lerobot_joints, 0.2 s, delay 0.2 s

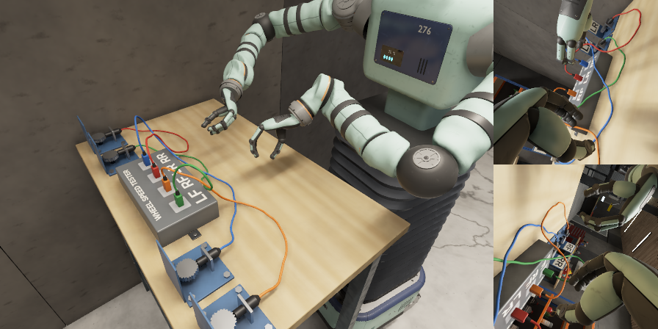R joints 45 68 -56 110 25 -6 -23, 550 -172 141, 92 13 -38, -10 99 10, 30, tips 12 18 105, 17 61 105, 4 61 105. L joints 63 20 -70 111 43 -114 104, 456 -46 102, 37 12 -92, -88 36 -31, 30, tips 12 -18 104, 18 -61 105, 3 -61 106. Torso joints 285. Base. Camera 765 490 546, -34 -71 -61, -89 46 -3
{"right_j1.pos": 44.6, "right_j2.pos": 67.8, "right_j3.pos": -56.1, "right_j4.pos": 110.1, "right_j5.pos": 25.4, "right_j6.pos": -5.7, "right_j7.pos": -22.8, "right_grip.pos": 38, "right_thumb_x.pos": 12.2, "right_thumb_y.pos": 18.0, "right_thumb_z.pos": 104.6, "right_index_x.pos": 17.4, "right_index_y.pos": 60.8, "right_index_z.pos": 105.4, "right_middle_x.pos": 3.7, "right_middle_y.pos": 61.0, "right_middle_z.pos": 105.3, "left_j1.pos": 62.6, "left_j2.pos": 20.5, "left_j3.pos": -70.2, "left_j4.pos": 111.0, "left_j5.pos": 42.6, "left_j6.pos": -114.4, "left_j7.pos": 103.6, "left_grip.pos": 38, "left_thumb_x.pos": 12.0, "left_thumb_y.pos": -17.9, "left_thumb_z.pos": 104.0, "left_index_x.pos": 18.1, "left_index_y.pos": -60.9, "left_index_z.pos": 105.2, "left_middle_x.pos": 3.5, "left_middle_y.pos": -61.0, "left_middle_z.pos": 105.5, "t1.pos": 284.5, "forward.pos": 0.0, "left.pos": 0.0, "turn_left.pos": 0.0}

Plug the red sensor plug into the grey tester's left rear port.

{"right_j1.pos": 28.8, "right_j2.pos": 72.4, "right_j3.pos": -40.0, "right_j4.pos": 121.8, "right_j5.pos": 33.1, "right_j6.pos": -17.9, "right_j7.pos": -13.9, "right_grip.pos": 37, "right_thumb_x.pos": 11.9, "right_thumb_y.pos": 18.2, "right_thumb_z.pos": 104.5, "right_index_x.pos": 17.4, "right_index_y.pos": 60.6, "right_index_z.pos": 105.4, "right_middle_x.pos": 3.9, "right_middle_y.pos": 61.1, "right_middle_z.pos": 105.2, "left_j1.pos": 62.6, "left_j2.pos": 20.6, "left_j3.pos": -70.4, "left_j4.pos": 110.8, "left_j5.pos": 42.4, "left_j6.pos": -113.9, "left_j7.pos": 103.5, "left_grip.pos": 38, "left_thumb_x.pos": 12.2, "left_thumb_y.pos": -17.8, "left_thumb_z.pos": 104.0, "left_index_x.pos": 17.7, "left_index_y.pos": -61.0, "left_index_z.pos": 105.1, "left_middle_x.pos": 2.7, "left_middle_y.pos": -61.1, "left_middle_z.pos": 105.6, "t1.pos": 285.1, "forward.pos": 0.0, "left.pos": -0.1, "turn_left.pos": 0.0}
